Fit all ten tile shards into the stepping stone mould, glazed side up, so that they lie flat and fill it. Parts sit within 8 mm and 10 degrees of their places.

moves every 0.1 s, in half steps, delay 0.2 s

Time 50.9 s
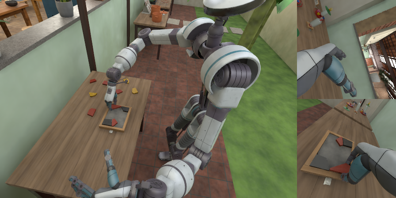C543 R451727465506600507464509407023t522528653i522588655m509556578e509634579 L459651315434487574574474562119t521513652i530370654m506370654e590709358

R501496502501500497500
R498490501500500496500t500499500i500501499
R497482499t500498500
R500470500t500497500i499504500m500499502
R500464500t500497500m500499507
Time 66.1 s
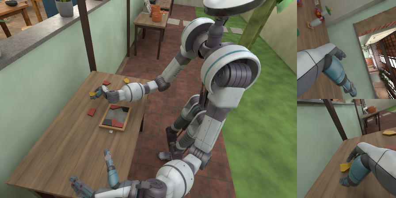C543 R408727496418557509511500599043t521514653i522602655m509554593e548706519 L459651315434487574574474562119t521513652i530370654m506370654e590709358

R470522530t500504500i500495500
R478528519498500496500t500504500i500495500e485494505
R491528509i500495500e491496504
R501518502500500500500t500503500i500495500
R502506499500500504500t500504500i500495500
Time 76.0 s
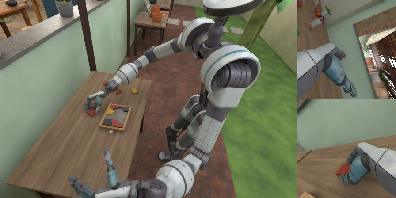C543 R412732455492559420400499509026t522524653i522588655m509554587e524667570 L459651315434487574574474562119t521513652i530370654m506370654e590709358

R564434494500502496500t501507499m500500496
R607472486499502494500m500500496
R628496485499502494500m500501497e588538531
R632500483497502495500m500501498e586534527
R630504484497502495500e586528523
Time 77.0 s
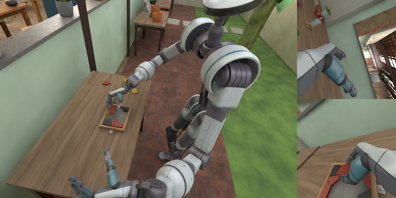C543 R461719449493559420401508515027t522524653i522588655m509555579e560677583 L459651315434487574574474562119t521513652i530370654m506370654e590709358

R533520495
hold
hold
hold
hold
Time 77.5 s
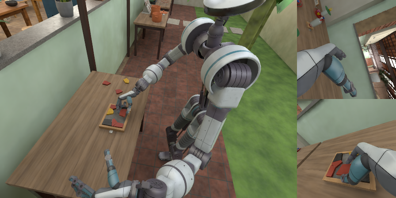C543 R472722448493559420401509515027t522524653i522588655m509555579e568679582 L459651315434487574574474562119t521513652i530370654m506370654e590709358

hold
R501502497500502500500
R501504497
R503508496500502500500
R502512499
R502518499
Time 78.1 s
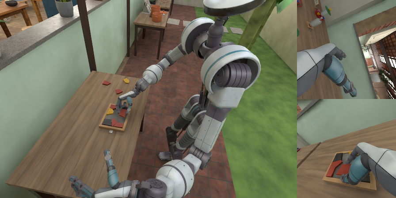C543 R472723448493559420402509515027t522524653i522588655m509555579e568680582 L459651315434487574574474562119t521513652i530370654m506370654e590709358

R500518500
R500516500
R500512500
R503506501
R506502504
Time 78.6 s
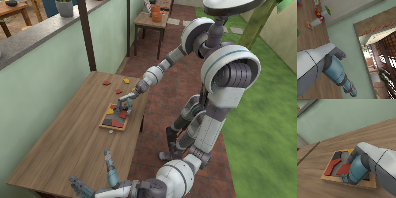C543 R472727447492559420402509516027t522524653i522588655m509555579e570682580 L459651315434487574574474562119t521513652i530370654m506370654e590709358

hold
hold
hold
R499500498504500498500t501505499i500495499
Rt500502500i500498500
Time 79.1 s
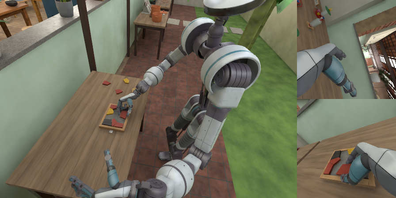C543 R473727448492559420402509516027t522524653i522588655m509555579e571682580 L459651315434487574574474562119t521513652i530370654m506370654e590709358

Rt500499500i500501500
R501498502498500501500
R501490502t500499500i500501500
R500482500t500499500i500501500e495492507
R499470498t500497500i500503500e489488510
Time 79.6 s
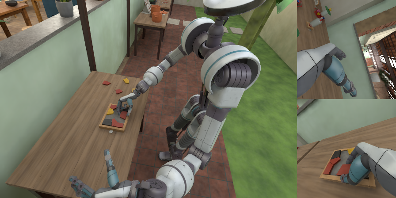C543 R473727448493560420402509516029t522523653i522589655m509555579e570682581 L459651315434487574574474562119t521513652i530370654m506370654e590709358

R500464500t500496500i500506500m500499506e489488510
R500474500t500498500m500500507e493492508
Rm500500507e497496504
Rt500501500m500500507
Rm500499506
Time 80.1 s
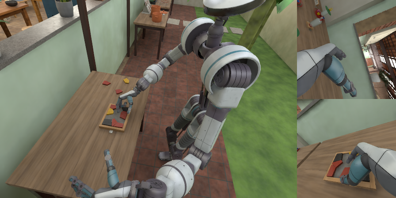C543 R473721448493560420402509516035t522520653i522595655m509555586e568680582 L459651315434487574574474562119t521513652i530370654m506370654e590709358

R499498503t499499500i499501499m500500505
R493478512504502498500t499495500i499505499
R484458530509504500500t500492500i500508500
R467462560515504499500t500489500i500510500e471446541
R453482592521506498500t500489500i500510500e465430552
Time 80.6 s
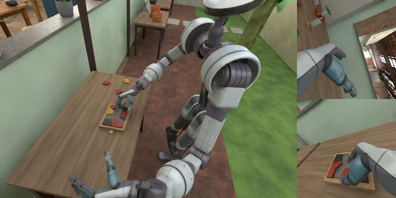C543 R472717451492562422402509518041t521516653i521600654m509555592e567677585 L459651315434487574574474562119t521513652i530370654m506370654e590709358

R441492608525506497500t500493500
R442498610529508495500
R440492609531508496500
R441496608533508495500
R441496608535510494500e470446521
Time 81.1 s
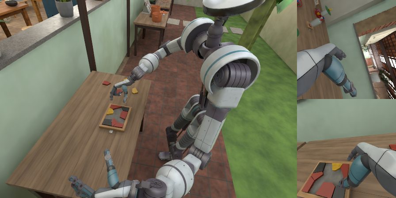C543 R458715477489578438403507525056t521506653i521610654m509555593e559660596 L459651315434487574574474562119t521513652i530370654m506370654e590709358

R442498606535510494500e469454515
R441498607536510492500
R443500608536508492500
R441496607534508492500
R441498607533510491500
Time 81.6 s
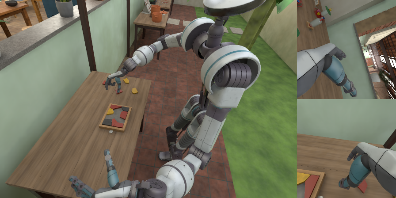C543 R443715506490593465406503535056t521506653i521610654m509555593e552648600 L459651315434487574574474562119t521513652i530370654m506370654e590709358

R442500606531510491500e470482497
R441504604530508492500
R444522600527506491500
R451542591523506493500
R463554567516504497500
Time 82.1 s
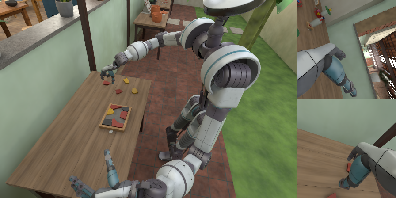C543 R428717535497600491409500542056t521506653i521610654m509555593e545645599 L459651315434487574574474562119t521513652i530370654m506370654e590709358

R476554543510504497500
R489534519506502499500
hold
R500500500
hold
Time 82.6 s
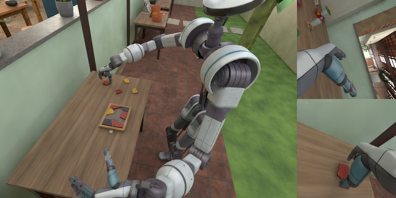C543 R422727545499600500410499544056t521506653i521610654m509555593e543649596 L459651315434487574574474562119t521513652i530370654m506370654e590709358

hold
hold
R501516497502500499500t500505500i500495500
R501530497505500497500t500506500i500494500
R501536497507500497500t500506500i500494500
R498530496505500497500t500505500i500494500e489510487
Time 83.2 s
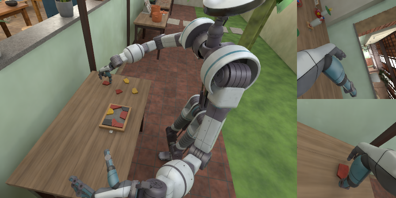C543 R422728545500600501410499544052t521509653i521607654m509555593e542650595 L459651315434487574574474562119t521513652i530370654m506370654e590709358

R499518498t500504500i500494500
R500506500498500501500t500504500i500494500
R503504501495500503500t500504500i500495500
R503502501495500503500t500504500i500495500
R501502502495500503500t501504500i501495500
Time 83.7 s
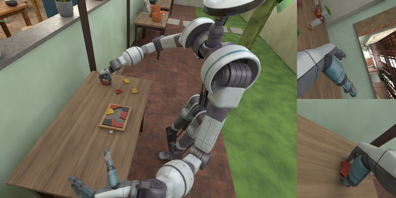C543 R422733545501600503410499544041t521515653i521599654m509555593e541651594 L459651315434487574574474562119t521513652i530370654m506370654e590709358

Rt501504500i501495500
R500502500496500502500t500501500i500499500
Rt500505500i500496500m500499499
Rt501508499i501492499m500499496
Rt501509499i501491499
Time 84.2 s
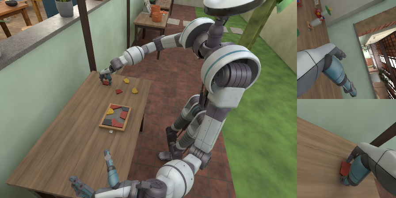C543 R422733545499600500410499544038t521517653i521596654m509555593e543651595 L459651315434487574574474562119t521513652i530370654m506370654e590709358

R500500500t501510499i501490499m500500496
R499484498t501509499i501491499m500500496
R501466493500494500500m500500496
R505450473500476500500t500508499i501492499m500500496
R514452451499454498500m500500496
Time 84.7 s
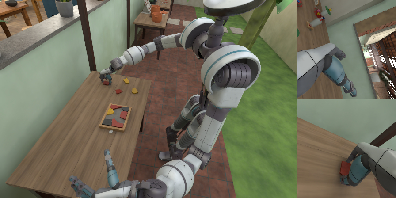C543 R422732545499600499410499544035t521519653i521595654m509554586e543650595 L459651315434487574574474562119t521513652i530370654m506370654e590709358

R517466434499440498500t500507500m500500496
R517482425499434498500m500500496
R519490424499432498500i501493500m500501497e491474509
R519492429499432498500e486472507
R516492432496432497500
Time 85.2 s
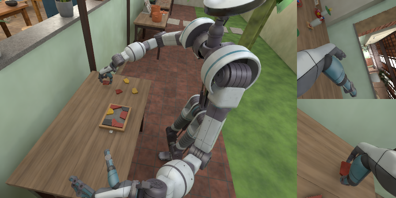C543 R426723530500600500400500500036t521518653i521595654m509554580e543643599 L459651315434487574574474562119t521513652i530370654m506370654e590709358

R517492434496430497500
R516492437497430499500
R514492438499432498500
R515494439498432496500
R512494438498430496500
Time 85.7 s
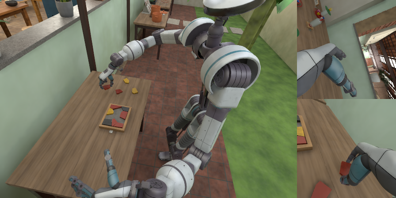C543 R431721514501600501418501443036t521519653i522595655m509555579e537639598 L459651315434487574574474562119t521513652i530370654m506370654e590709358

R513494440499430498500
R515492439499432498500
R516492441499432498500
R514494442501432497500
R513494440501430497500e442514444
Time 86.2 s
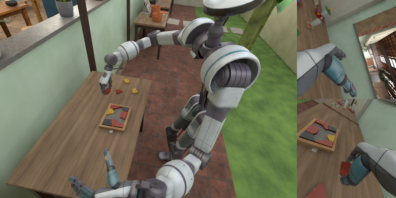C543 R435720499501600502465503406036t521519653i522595655m509555579e526642589 L459651315434487574574474562119t521513652i530370654m506370654e590709358

R515494439502430499500e438510441
R515492439502432499500e439510438
R518498440502432499500e440514431
R515496439502432499500e440510427
R517496438502430499500e440506422
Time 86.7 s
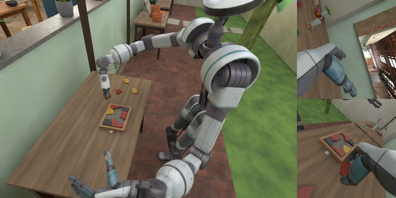C543 R439718484499600504525504403036t521519653i522595655m509555579e512646575 L459651315434487574574474562119t521513652i530370654m506370654e590709358

R518502436502430499500e441504420
R518500436502432499500e443502419
R517498434503432501500e446500415
R518500431503430501500e449500413
R519500429503432501500e450498411
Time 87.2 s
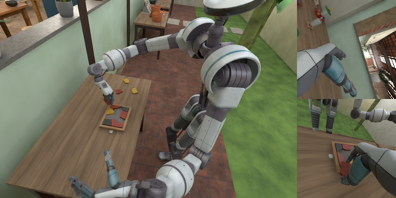C543 R443718468496600503576505435036t521519653i522595655m509555579e498647555 L459651315434487574574474562119t521513652i530370654m506370654e590709358

R522500425503432501500e456496408
R522502421503432501500e458494405
R521506419501436502500e465496406
R521520432500452500500e477504420
R513522449500470500500
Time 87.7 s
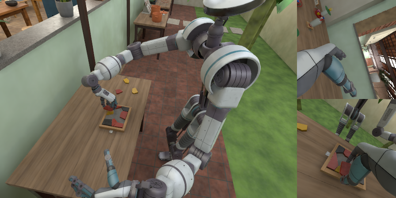C543 R447718450493600501599507491036t521519653i522595655m509555579e487646532 L459651315434487574574474562119t521513652i530370654m506370654e590709358

R506514475500484500500
R503506492
hold
hold
R498502501503502501500
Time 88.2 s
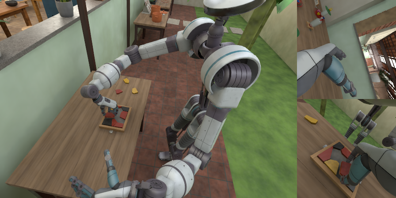C543 R450722441493600499599507511036t521519653i522595655m509555579e486647524 L459651315434487574574474562119t521513652i530370654m506370654e590709358

R498504501
R498508501
R499512503
R501518502
R500518500
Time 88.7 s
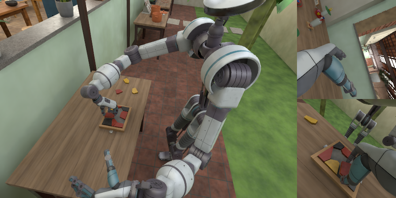C543 R450723441493600500599507510036t521519653i522595655m509555579e486648524 L459651315434487574574474562119t521513652i530370654m506370654e590709358

R500516500
R500510500
R499506498
R496504497
R495502498
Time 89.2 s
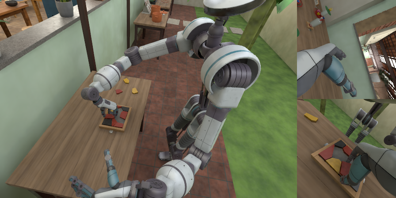C543 R449727441493600500599507510036t521519653i522595655m509555579e486649523 L459651315434487574574474562119t521513652i530370654m506370654e590709358

hold
hold
hold
Rt500504500i500496500
R500500500497498499500t500501500i500499500
R501498497500498500500t500499500i500501500
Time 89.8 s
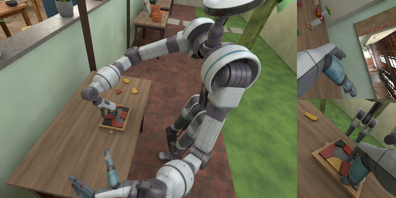C543 R449727441493600500599507510036t521519653i521596655m509555579e486649522 L459651315434487574574474562119t521513652i530370654m506370654e590709358

R501496497t500499500
R499490498503500501500t500499500i500501500
R500482500t500498500i500501500
R500470500t500496500i500504500
R500464500t500497500i500505500m500499506
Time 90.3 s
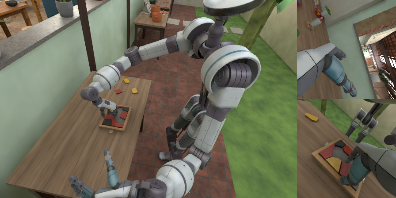C543 R449725441492600501599508511039t521517654i521597655m509555579e486648522 L459651315434487574574474562119t521513652i530370654m506370654e590709358

R498474501i500503500m500498509
Rm500499509
Rm500501507
R500500500m500501505
hold
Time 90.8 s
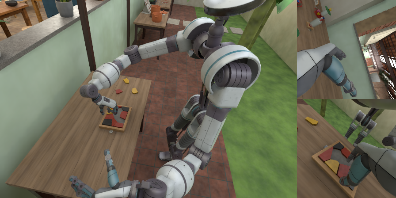C543 R449720441492600501599507511043t521514654i521601655m509554589e485647523 L459651315434487574574474562119t521513652i530370654m506370654e590709358

Rt500497500i500504500
Rt500489501i500514501
Rt500480500i500522499
Rt500478498i500522497
Rt500483497m500500501
Rt500491498
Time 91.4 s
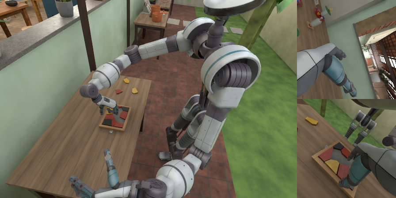C543 R449720441492600501599507511068t521499654i521619655m509554592e485647523 L459651315434487574574474562119t521513652i530370654m506370654e590709358

hold
hold
hold
R505478511499516498500t500509502i500490502
R511460523499532498500t500513502i500487502e507490552
R521464548499548498500t500515501i500485501e522494587
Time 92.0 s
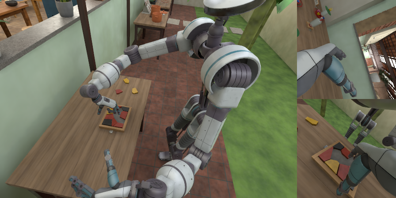C543 R449719441493600501599507507082t521488652i521626653m509554593e485647525 L459651314434487574574474562119t521513652i530370654m506370654e590709358

R533484568499558498500t500512500i500488500
R537498577498566496500t500510500i500489500
R536498574498566496500t500509500i500490496
R533500568498566496500t500509497i501490490
R531502565498566496500t501510489i502492487e572500612
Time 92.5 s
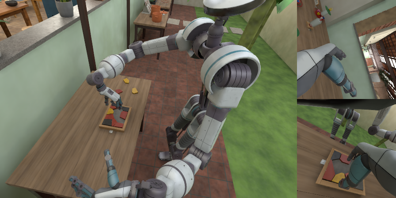C543 R457714457495600504590506458051t521508653i521604654m509554593e496648551 L459651315434487574574474562119t521513652i530370654m506370654e590709358

R531502563496568497500t502510484i501497492e576494610
R529502564497568499500t502507487i501498494e582490605
R529502564497566499500t500505500i501493495m500500499e586486600
R530500561496566500500t500501497i500499498m499500500e588478595
R529502559496566500500t501502497i500499501
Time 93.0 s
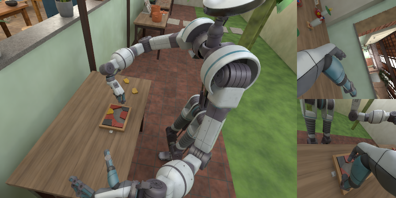C543 R465714473499600504551505414031t523522639i524594639m509554593e515646578 L459651315434487574574474562119t521513652i530370654m506370654e590709358

R529502559497566499500t501505495i500498501m500500497
R529502559497566499500t501507498i501494500m501499496
R529502559496566502500t500504499i500496499m501500496
R529502559496566502500t500495500i500504498m500500503
R531502559496566502500
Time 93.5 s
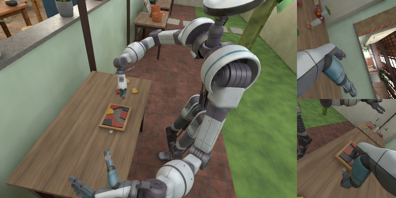C543 R472715488501600502495502400022t524529636i524589639m509554589e538637599 L459651315434487574574474562119t521513652i530370654m506370654e590709358

R531502560498566501500
R530502561499566503500
R530502561499564503500
R531502559499562503500
R531506560499560503500
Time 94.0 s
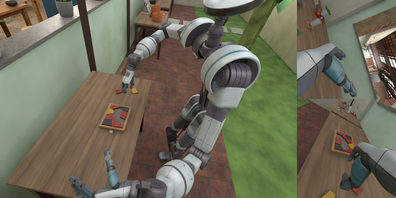C543 R480715503501600500440500420031t524522636i524594637m509554593e558624612 L459651315434487574574474562119t521513652i530370654m506370654e590709358

R531512560500560504500
R531530560499560503500
R530550557499562503500
R524562549502554504500
R517562536502540504500
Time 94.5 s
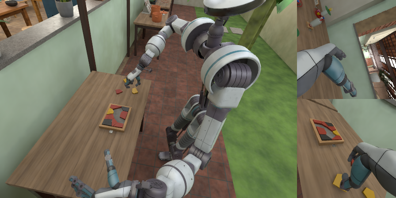C543 R488721518499600498407498462031t524522636i524594637m509554593e569615616 L459651315434487574574474562119t521513652i530370654m506370654e590709358

R510544522501524502500
R505522511
hold
hold
R499502498502500499500
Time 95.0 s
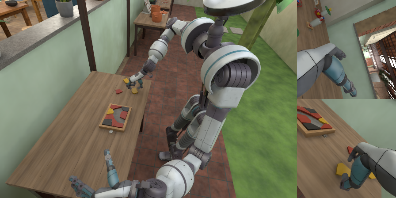C543 R490730523497600499402497481031t524522636i524594637m509554593e571619616 L459651315434487574574474562119t521513652i530370654m506370654e590709358

R501514497
R501528497501498497500
R504534498
R502528499
R502518499
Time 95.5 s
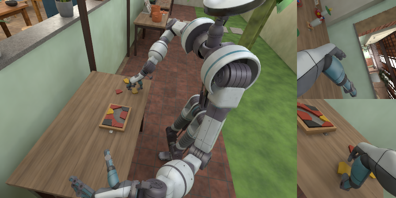C543 R490734523498600500402498480031t524522636i524594637m509554593e570623615 L459651315434487574574474562119t521513652i530370654m506370654e590709358

hold
hold
hold
R500500500498500501500t500504498i501496498
R498500501497500499500t500505498i501495498
R498500501500500500500i501495498
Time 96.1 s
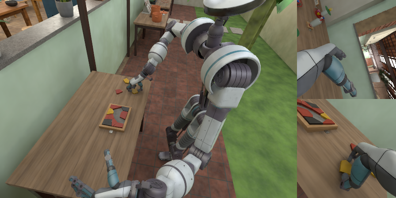C543 R491736523498600499402498480030t524523635i524593637m509554593e570625614 L459651315434487574574474562119t521513652i530370654m506370654e590709358

R500500500503500501500i500496499
R502500499t500497501i501495500
R500500500500500500500t500500501i500497499m500500499
R500500500497500499500t500501500m500500497
Rt500506498i500496499m500500496
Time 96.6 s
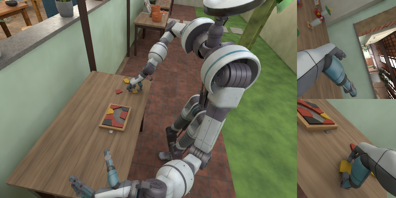C543 R490736523498600500402498480025t524525635i525587635m509554593e570625614 L459651315434487574574474562119t521513652i530370654m506370654e590709358

Rm500500496
Rm500500497
R500498500m500500498
R500486500
R497468495500498500500m500500499
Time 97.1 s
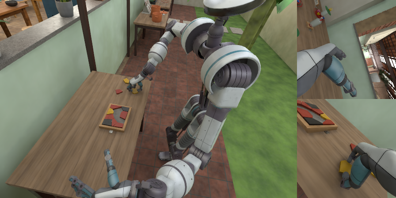C543 R491736523498600499402498480023t524527634i525587635m509554588e570624614 L459651315434487574574474562119t521513652i530370654m506370654e590709358

R487452473500484500500
R477448447501466497500t501505498i501494498m500500498e474492497
R465460424501450497500
R459474411501442497500t501506498i501493498m500501497
R460484408501438497500
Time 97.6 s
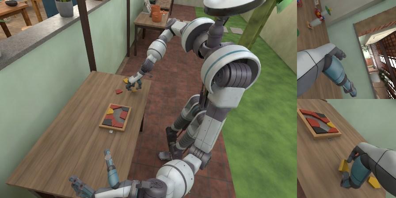C543 R487726514499600499408499460022t524528633i525587636m509554586e566623614 L459651315434487574574474562119t521513652i530370654m506370654e590709358

R460484413499436498500t500507498i501491497m500501497
R463484415499436498500
R464486417501436497500t500508498i502490497m500500497
R464488417501438497500
R463490415502438499500
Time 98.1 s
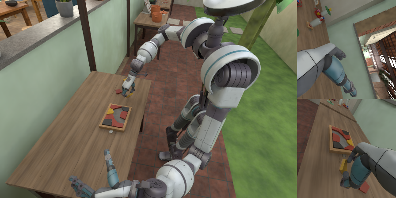C543 R477722491500600501444501417023t524528634i525587636m509555582e548634605 L459651315434487574574474562119t521513652i530370654m506370654e590709358

R463492414502436499500i501490496m500500498
R461496410502436499500
R461502406502440499500e399536411
R461508406500446500500e405534406
R468516424500460500500
